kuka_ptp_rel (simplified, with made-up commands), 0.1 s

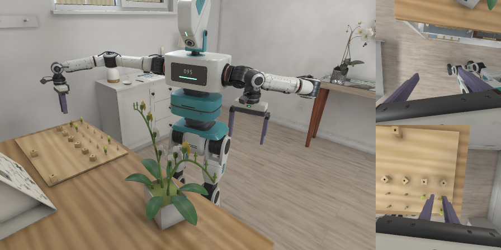R joints 108 81 -118 48 -80 82 -13, 360 -731 140, 4 -1 -100, -37 -93 -1, 28. L joints 127 93 -112 136 -80 101 -135, 280 359 217, 0 0 -100, 0 -100 0, 128. Torso joints 391. Base. Camera 1219 561 713, -80 -41 -43, -47 88 2

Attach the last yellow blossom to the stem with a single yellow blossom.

R: PTP_REL {A1 -2.77, A2 -1.24, A3 -0.44, A4 -2.72, A5 2.33, A6 -1.36, A7 -3.55}
L: PTP_REL {A1 -0.02, A2 -0.05, A3 -0.02, A4 -0.03, A5 0.00, A6 -0.03, A7 0.01}
